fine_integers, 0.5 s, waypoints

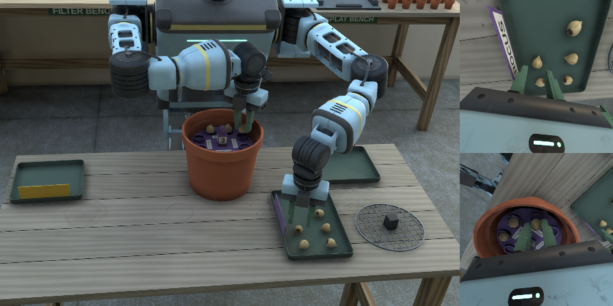R 331 63 936, -1 -1 -100, 59 80 -1, 22. L 595 180 816, 1 0 -100, 35 94 0, 35. Base. Camera 1642 -188 1780, -81 13 -58, 13 99 5
33138,6259,93608,-9800,-29798,120,2199,59493,18004,81559,5493,30856,-50,3486,0,0,0

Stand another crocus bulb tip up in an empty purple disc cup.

33245,6237,91622,-9808,-29800,261,1899,59472,18051,78052,5504,30858,-43,3487,-20,-14,0
